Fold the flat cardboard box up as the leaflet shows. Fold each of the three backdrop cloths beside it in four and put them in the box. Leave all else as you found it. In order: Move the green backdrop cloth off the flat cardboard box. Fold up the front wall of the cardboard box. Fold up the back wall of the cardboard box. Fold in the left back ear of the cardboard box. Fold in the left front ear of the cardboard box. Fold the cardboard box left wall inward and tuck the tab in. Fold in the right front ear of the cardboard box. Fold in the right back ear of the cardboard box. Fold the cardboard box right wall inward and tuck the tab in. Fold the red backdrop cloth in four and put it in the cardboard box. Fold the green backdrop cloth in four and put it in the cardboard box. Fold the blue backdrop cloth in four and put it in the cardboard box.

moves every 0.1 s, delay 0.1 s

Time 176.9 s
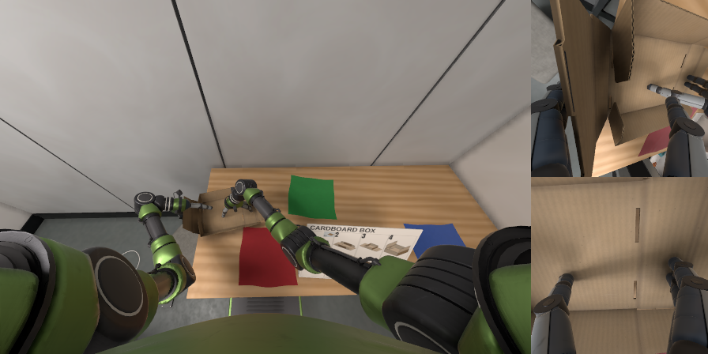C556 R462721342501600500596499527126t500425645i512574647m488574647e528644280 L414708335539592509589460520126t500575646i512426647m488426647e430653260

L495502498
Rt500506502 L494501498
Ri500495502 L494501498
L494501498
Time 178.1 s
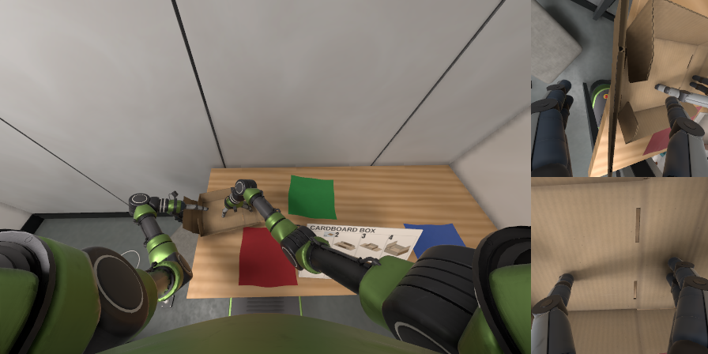C556 R462721342500600500596499527126t500425645i512574646m488574646e528644280 L408709334539592509589460520126t500575646i512426647m488426647e427652261

Rm500493503 L498500499
L499500499
Rt500505503
hold
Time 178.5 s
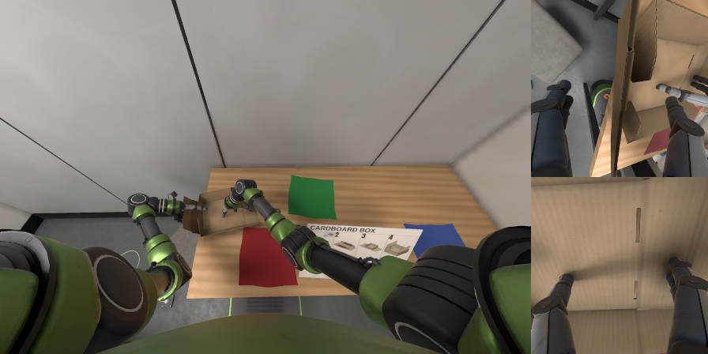C556 R462721342501600501596499527126t500425645i512574647m488574647e528644280 L408709334539592509589460520126t500575646i512426647m488426647e427652262

hold
Ri500496501
Rt500505502
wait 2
Ri500496501 L500498500
R504515495e498494502 L500495500e500496500
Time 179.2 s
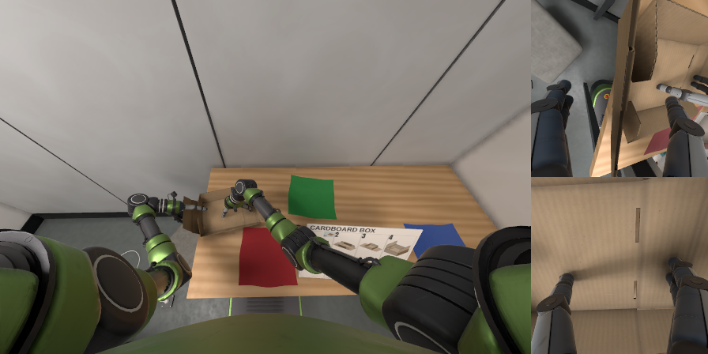C556 R462721342500600500596500527126t500425646i512574647m488574647e528644280 L408709334539592509589460520126t500575646i512426647m488426647e427652261

Rt500505501e497488504 L501490500e500491500
Rm500494502e495480506 L501486500e500485500
Re494474508 L501482500e500480500
Re492470510 L501478500e500477500
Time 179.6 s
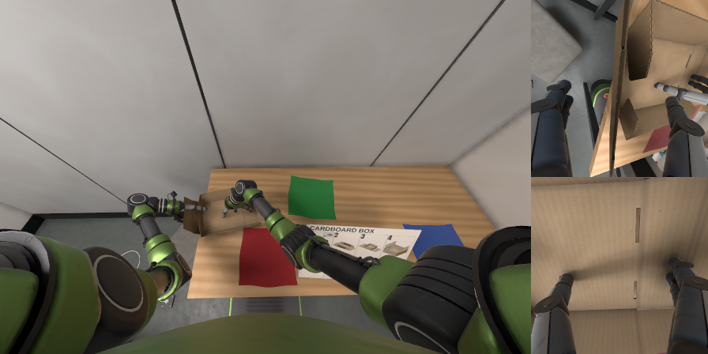C556 R462724343501600500596499527126t500425645i512574646m488574647e527643281 L408708334539592509589460520126t500575646i512426647m488426647e427652262

R504514495i500496502e491467512 L500476500e500476500
Re490465514 L500476500e500476500
Re489466515 L500479500e500478500
R504513495e489469515 L500482501e500481500
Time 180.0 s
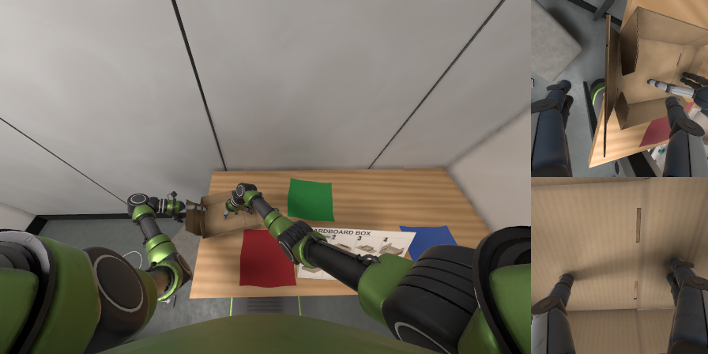C556 R461732343501600500596499527126t500425645i512575646m488575646e524639285 L408709334539592509589460520126t500575646i512426647m488426647e427651262

Rt500504503e491475513 L501487501e500486500
Ri500495502m500492503
hold
R505513495 L500499500
